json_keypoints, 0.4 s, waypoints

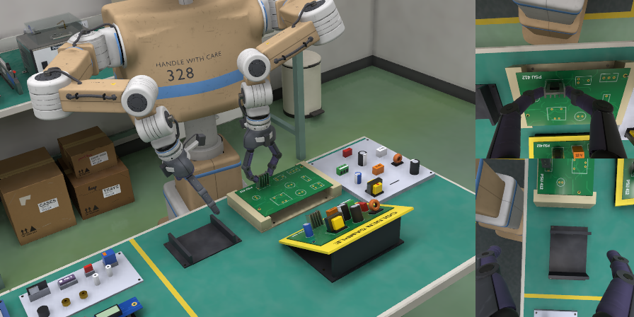R 393 -139 112, -8 33 -94, 98 19 -2, 126, tips 0 -91 135, 0 90 136. L 332 58 73, -1 0 -100, -18 98 0, 28, tips 0 23 145, 0 -22 146. Base. Camera 1539 -429 898, -81 28 -51, 38 92 -8
{"right": {"points": [402.0, -178.5, 225.3, 321.1, -152.8, 113.4, 464.6, -125.6, 111.2], "thumb": [0.0, -91.1, 135.3], "index": [0.0, 90.3, 136.0]}, "left": {"points": [333.6, 57.7, 193.3, 328.0, 81.4, 73.4, 336.9, 34.2, 73.2], "thumb": [0.0, 22.6, 145.5], "index": [0.0, -22.1, 146.1]}, "base": [0.0, 0.0, 0.000]}

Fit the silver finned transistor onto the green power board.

{"right": {"points": [402.1, -178.4, 225.3, 321.1, -152.6, 113.4, 464.7, -125.5, 111.2], "thumb": [0.0, -91.1, 134.7], "index": [0.0, 91.0, 135.5]}, "left": {"points": [333.6, 57.6, 189.6, 329.4, 74.1, 69.7, 335.6, 41.3, 69.6], "thumb": [0.0, 7.1, 139.8], "index": [0.0, 1.2, 137.5]}, "base": [0.1, -0.2, 0.000]}
